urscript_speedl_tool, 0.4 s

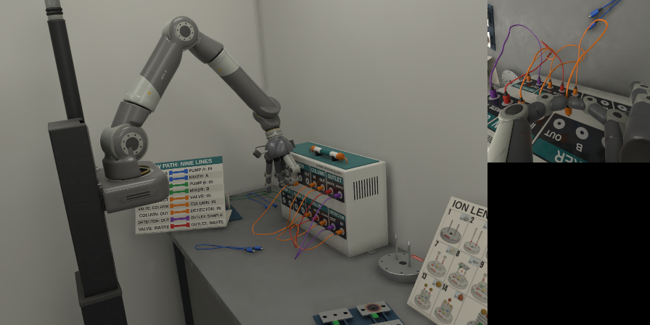R 111 485 1523, 19 94 -27, -43 33 84, 0, tips 0 -14 158, 30 112 167, 0 8 160, -30 117 164. Base. Camera 689, -3 25 97, 99 11 0

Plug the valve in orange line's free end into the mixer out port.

speedl(in_tool([-0.016, -0.030, 0.025, 0.01, 0.01, 0.01]), a=5)
rq_move(255)
set_thumb([0.000, 0.000, 0.000])
set_index([0.000, -0.016, 0.010])
set_middle([0.000, 0.000, 0.000])
set_ring([0.000, -0.016, 0.010])
set_base([0.000, 0.000, 0.000])
